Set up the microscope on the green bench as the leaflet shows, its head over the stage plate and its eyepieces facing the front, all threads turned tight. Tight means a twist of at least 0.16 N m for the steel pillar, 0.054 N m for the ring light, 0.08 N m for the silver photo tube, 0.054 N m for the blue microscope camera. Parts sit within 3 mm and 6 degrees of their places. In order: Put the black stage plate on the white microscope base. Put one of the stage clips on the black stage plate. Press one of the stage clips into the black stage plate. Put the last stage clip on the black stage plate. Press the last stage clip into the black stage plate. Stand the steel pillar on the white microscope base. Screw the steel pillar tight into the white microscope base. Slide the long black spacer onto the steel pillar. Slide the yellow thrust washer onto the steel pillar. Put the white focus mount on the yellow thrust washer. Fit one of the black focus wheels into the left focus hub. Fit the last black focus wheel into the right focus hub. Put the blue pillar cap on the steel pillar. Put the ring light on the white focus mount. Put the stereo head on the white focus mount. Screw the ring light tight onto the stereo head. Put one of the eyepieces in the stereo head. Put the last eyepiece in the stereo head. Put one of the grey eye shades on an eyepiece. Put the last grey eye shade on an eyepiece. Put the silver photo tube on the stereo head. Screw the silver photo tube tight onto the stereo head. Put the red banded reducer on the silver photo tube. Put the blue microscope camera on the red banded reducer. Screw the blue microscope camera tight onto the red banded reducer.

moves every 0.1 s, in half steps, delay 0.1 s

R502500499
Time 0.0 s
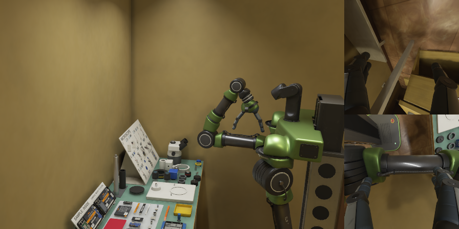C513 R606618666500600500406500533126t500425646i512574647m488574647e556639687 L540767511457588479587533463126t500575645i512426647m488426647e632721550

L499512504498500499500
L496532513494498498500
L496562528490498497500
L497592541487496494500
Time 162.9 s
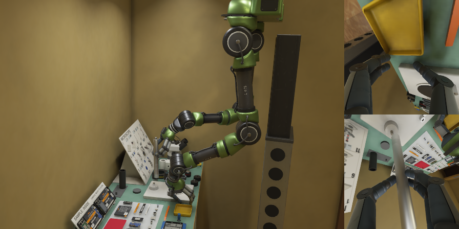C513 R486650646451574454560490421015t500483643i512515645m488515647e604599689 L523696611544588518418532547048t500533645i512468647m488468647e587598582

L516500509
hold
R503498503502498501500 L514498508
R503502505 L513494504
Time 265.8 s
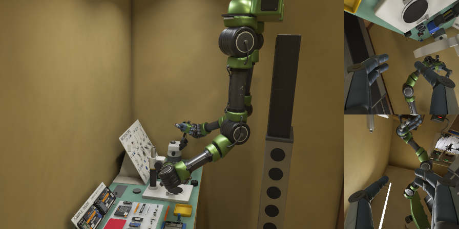C513 R525624693488472405596523482055t500463646i512536647m488536646e602599691 L526664617550556566451455575055t500536645i512465646m488464647e579599587

R513476518484498485500 L575512578483562560500
R506488508 L566512588483562560500
L560514595485562558500
L553514599486564556500
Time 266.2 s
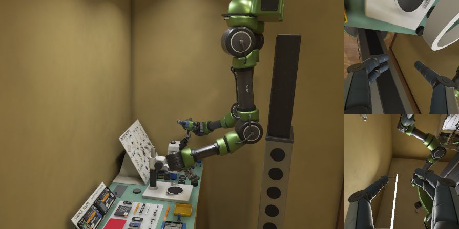C513 R527621695487466407597515481055t500463646i512536647m488536646e603599690 L537667631546579540498456590055t500536645i512465646m488464647e591597581

L544516600486566554500
L537518602487568552500
L524522603489570551500
L514526602490570549500
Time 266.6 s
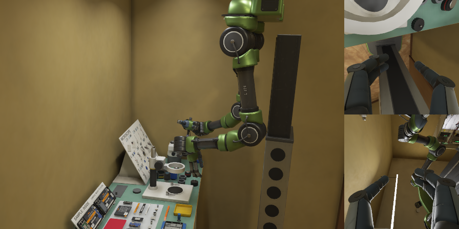C513 R527621695487466407597515481055t500463646i512536647m488536646e603599690 L544670647530594517546470584055t500536645i512465646m488464647e585597573

L499534598491572545500
L487544594490574541500
L477558587492572535500
L472566575493566531500
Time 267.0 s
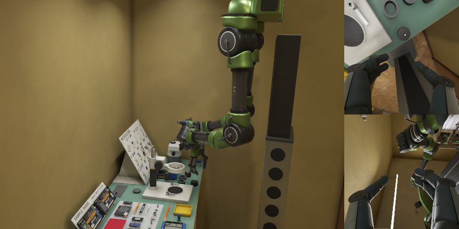C513 R527621695487466407597515481055t500463646i512536647m488536646e603599690 L542678662509600503582491557055t500536645i512465646m488464647e570599583

L479566550496548522500
L488558526497528512500
L496538507
L500518500
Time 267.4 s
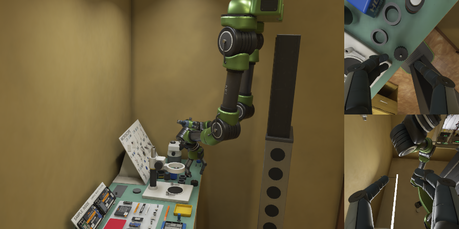C513 R527621695487466407597515481055t500463646i512536647m488536646e603599690 L539687669500600499593500538055t500536645i512465646m488464647e563599594

hold
hold
hold
hold
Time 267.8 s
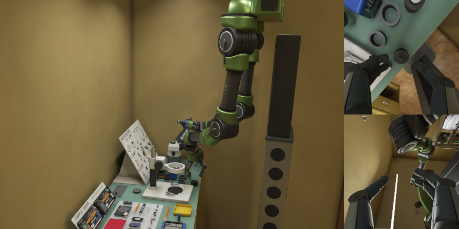C513 R527621695487466407597515481055t500463646i512536647m488536646e603599690 L538689669500600499593500538055t500536645i512465646m488464647e563598595

L501512498t500499500i500501500m500501500
L501526498
L501538498
L501540498
L501538498
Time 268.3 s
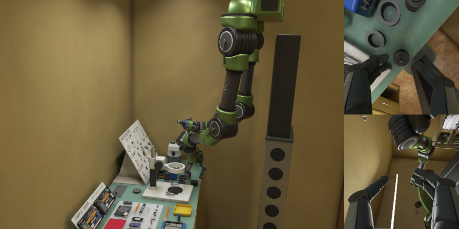C513 R527621695487466407597515481055t500463646i512536647m488536646e603599690 L538694669500600499593500538054t500536645i512465646m488465647e561598597

L501532498
L503520497
L502510499
hold
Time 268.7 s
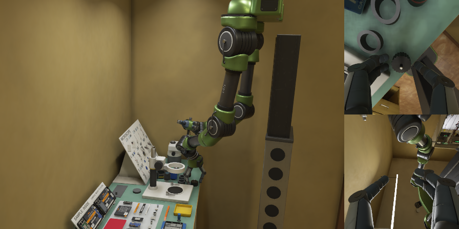C513 R527621695487466407597515481055t500463646i512536647m488536646e603599690 L538698669500600499593500538054t500536645i512465646m488465647e560598599

hold
hold
Lt500496500i500504500m500505500
Lt500495500i500505500
L501498498t500495500i500505500m500506500
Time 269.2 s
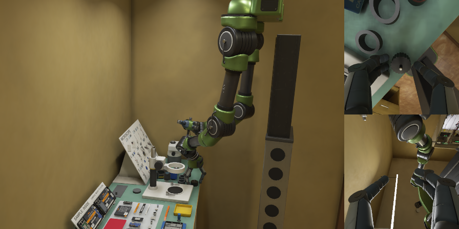C513 R527621695487466407597515481055t500463646i512536647m488536646e603599690 L538699669500600499593500538047t500532646i512469647m488469647e560598599

Lt500495500i500505500m500506500
Lt500495500i500505500m500506500
Lt500495500i500505500m500506500
Lt500495500i500505500m500506500
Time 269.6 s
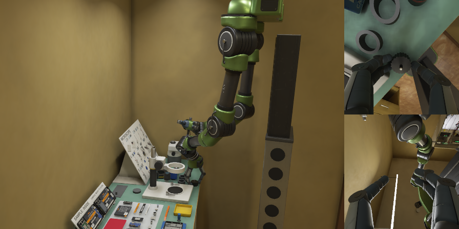C513 R527621695487466407597515481055t500463646i512536647m488536646e603599690 L538699669500600499593500538037t500528646i512473647m488474647e560598599

Lt500500499i500505500m500501499
Lt500495498i500503499m500505498
Lt500487496i500508498m500511497
Lt500478493i500514496m500516495
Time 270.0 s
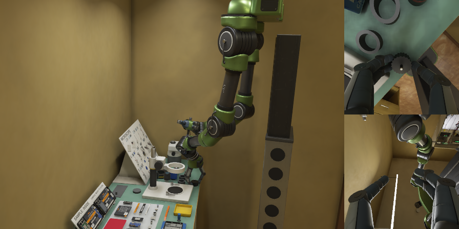C513 R527621695487466407597515481055t500463646i512536647m488536646e603599690 L538699669500600499593500538035t500527645i512475647m488475647e560598599

Lt500478492i500515495m500518494
R501502496 Li500516495
R501518490
R499538481 L501496498t500480493m500519494
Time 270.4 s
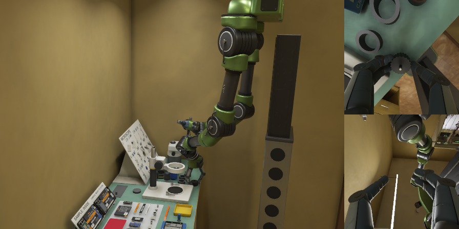C513 R527622695487466407597515481055t500463646i512536647m488536646e603599690 L538699669500600499593500538033t500525644i512475646m488475647e560598599

R498564472 L501478498
R497580466 L501456498502498499500
R497578466 L499430496512492493500
R498562472500500500500 L496410493527482485500
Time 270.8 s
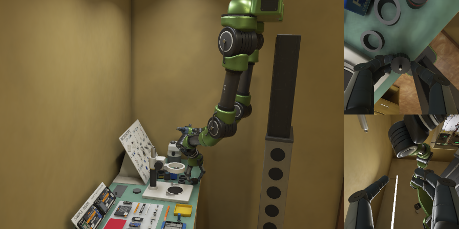C513 R526636690487465407597515481055t500463646i512536647m488536646e598599695 L538691669502600503592497540033t500525644i512475646m488475647e562598596

R501536482 L490390491548468472500
L484374491566456461500
L477362493576448453500
L470356495579446450500
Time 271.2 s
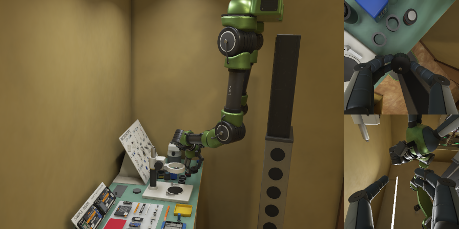C513 R526639688487465407597515481055t500463646i512536647m488536646e595599697 L536670669518590540575461553033t500525644i512475646m488475647e571599582

R501498498 L462354495579444450500
L454354495577444450500
L452360494575446451500
L454370495569450456500
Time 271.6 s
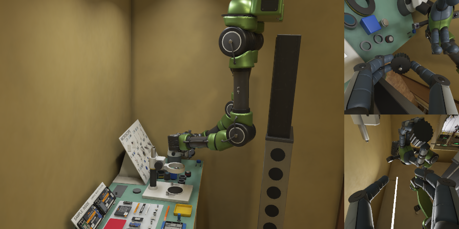C513 R526639688487466407597515481055t500463646i512536647m488536646e595599697 L530648669522562576546425548033t500525644i512475646m488475647e580598578

L462396495557458462500
L472424496541468472500
L484456497523482484500
hold
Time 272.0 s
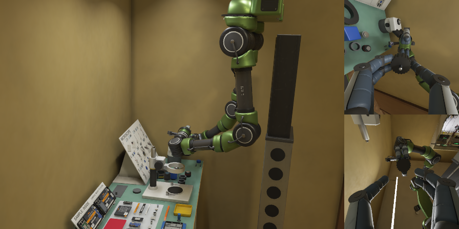C513 R526639688487466407597515481055t500463646i512536647m488536646e595599697 L524632669513535593522408532033t500525644i512475646m488475647e585598577

L498494499505496497500
hold
hold
L502500499500500500500
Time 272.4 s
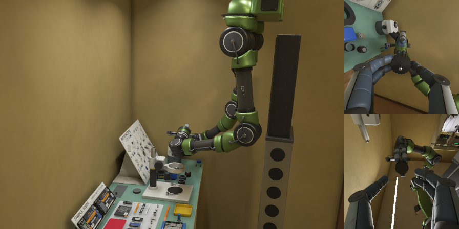C513 R526639688487466407597515481055t500463646i512536647m488536646e595599697 L523632669512534593520407531033t500525644i512475646m488475647e585598577

hold
R501498496 Li500517494
R500492479504500499500
R497484460507502498500
R496478443
R496476436
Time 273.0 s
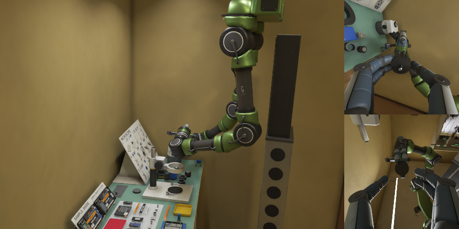C513 R525637683487468406597515481055t500463646i512536647m488536646e600599692 L523632669512534593521407531033t500525644i512475646m488475647e585598577

R495478440
R494482448
R497488466
R499494483
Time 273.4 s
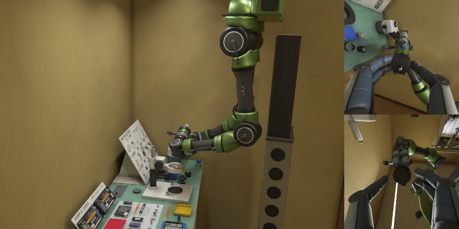C513 R524634674486469406597515481055t500463646i512536647m488536646e605599688 L523632669512534593521407531033t500525644i512475646m488475647e585598577

hold
hold
hold
Rt500504500i500496500m500496500
Rt500505500i500495500m500495500
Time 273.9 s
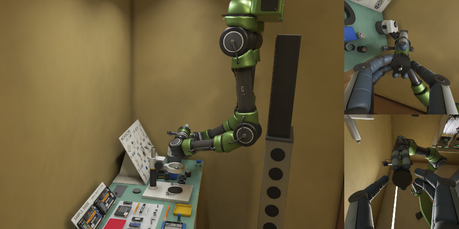C513 R524634673486469406597515481052t500465646i512534647m488534646e606599688 L523632669512534593521407531033t500525644i512475646m488475647e585598577

Rt500505500i500495500
Rt500505500i500495500m500495500
Rt500506500i500495500m500495500
Rt500506500i500495500m500495500
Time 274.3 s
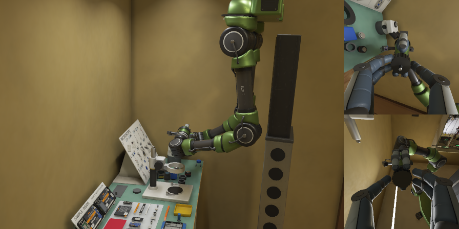C513 R524634673486469406597515481040t500472646i512528647m488528646e606599688 L523632669512534593521407531033t500525644i512475646m488475647e585598577

Rt500506500i500495500m500495500
Rt500501500i500495500m500495500
Rt500506498i500496499m500496499 Lt500481494
Rt500518493i500487496m500488496
Rt500530487i500479492m500479493
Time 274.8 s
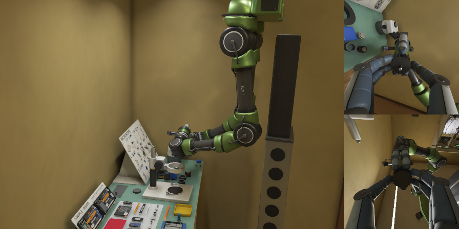C513 R524634673486469406597515481034t500474645i512526647m488526646e606599688 L523632669512534593521407531033t500525645i512475646m488475647e585598577

Rt500532485i500475490m500476491
Ri500475491 L501498498
Rt500530487
hold
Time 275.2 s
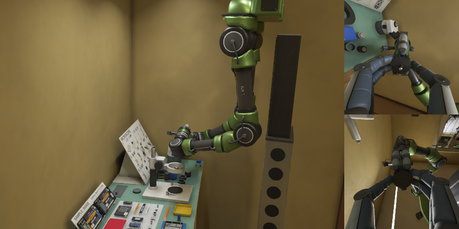C513 R524633673486469406597514481032t500476644i512525646m488525646e606599688 L523632669513534593521407531033t500525645i512475646m488475647e585598577

hold
Lt500490498i500509498m500510498
Lt500499500i500501500m500501500
Lt500501500i500498500m500499500
Lt500502500i500497500m500497500
Lt500503500i500496500m500497500
Lt500508500i500492500m500492500
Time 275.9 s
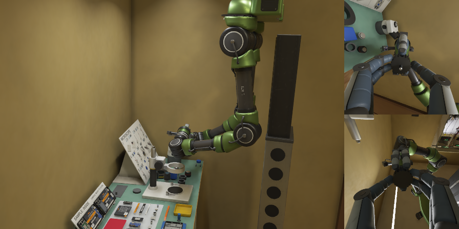C513 R524634673486469406597515481032t500476644i512525646m488525646e606599688 L523632669512534593521407531038t500528645i512473647m488472647e585598577

Lt500508500i500492500m500492500
hold
Lt500503500
Lt500502500
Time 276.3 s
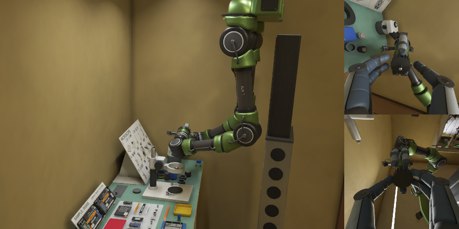C513 R524634673486469406597515481032t500476644i512525646m488525646e606599688 L523632669512534593521407531054t500536645i512465647m488464647e585598577

R500504506502500499500 L501496490
R496516522503500497500 L500490473
R475538520510502488500 L496482451
R447564503517504476500 L492478435499500496500
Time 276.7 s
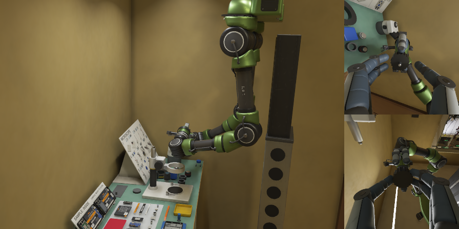C513 R523636676485470406597513481032t500476644i512525646m488525646e603599689 L523631665512534593521407531056t500537645i512465647m488464647e587597577

R417582478525504466500 L481486424499498481500
R399594460530502461500 L464504417499494460500
R394596450530502461500 L448522414499492439500
R397592445527500464500 L439536416501490425500
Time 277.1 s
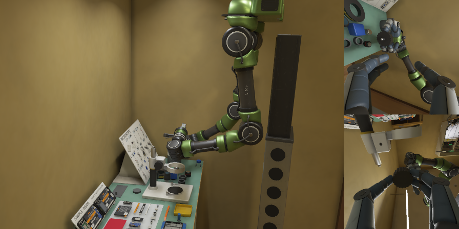C513 R505653670479490403598493480032t500476644i512525646m488525646e593598694 L516631650517531594497405532056t500537645i512465647m488464647e587597581

R416572444520498473500 L436546419501490419500
R443544444511498482500 L437550423499488416500
R472520454507500492500 L436554427499488416500
R492506471 L438558428499488416500
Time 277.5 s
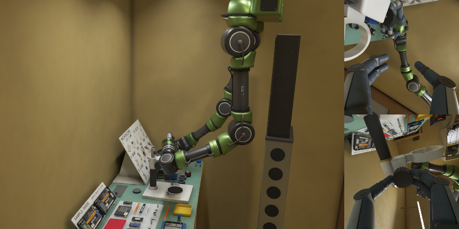C513 R495661662480499402597484480032t500476644i512525646m488525646e580596696 L506638639523522595456415530056t500537645i512465647m488464647e577599585

L439562430499488416500
L438566434499488416500
L438570442499488418500
L439574451499488418500
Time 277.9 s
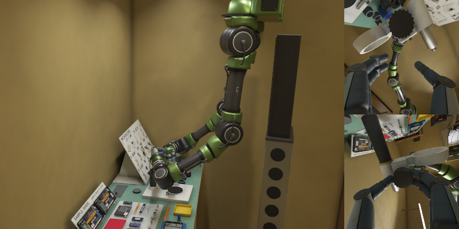C513 R495662660479500402597484480032t500476644i512525646m488525646e581596696 L494651627524508597416452525056t500537645i512465647m488464647e562599583

L448570470498490427500
L462562495499492437500
L478546517498494456500
Rt500529488i500474490m500475491 L495526532
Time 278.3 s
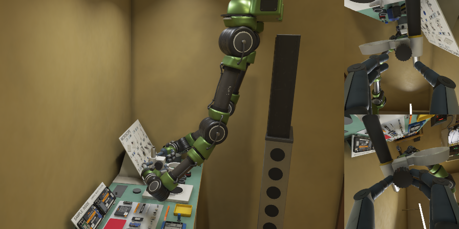C513 R495662660479500402597484480032t500476644i512525646m488525646e581596696 L487660626521499598404484521056t500537645i512465647m488464647e547596579

L506510537
R502498501 L510502538
L510498530
hold
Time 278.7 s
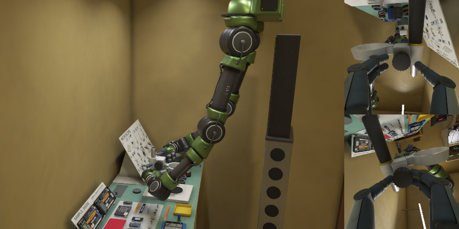C513 R495662660479499402597484480032t500476644i512525646m488525646e581596696 L488661631521500598403486521056t500537645i512465647m488464647e548597581

L504498507500500500500
hold
hold
hold
Lt500496500i500504500m500505499
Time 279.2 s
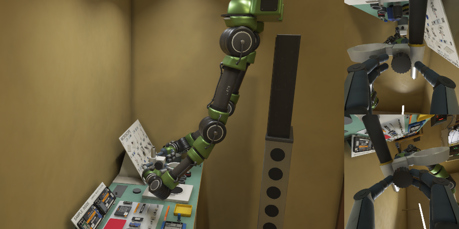C513 R495662660479500402597484480032t500476644i512525646m488525646e581596696 L489661632521500598403486521055t500536645i512465647m488465647e549597581

Lt500495500i500505500
Li500505500m500505500
Lt500496500i500505500m500505500
Lt500495500i500505500m500505500
Li500505500m500505500
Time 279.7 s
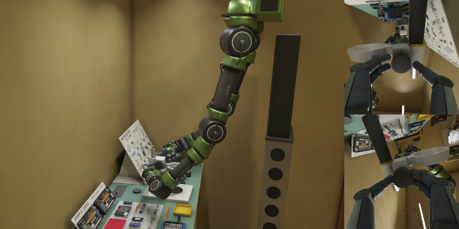C513 R495662660479500402597484480032t500476644i512525646m488525646e581596696 L489661632521500598403486521044t500531645i512470647m488470647e549597581

Lt500496500i500505500m500505500
Lt500496500i500505500m500505500
Lt500499500i500501500m500505500
Li500501500m500501500
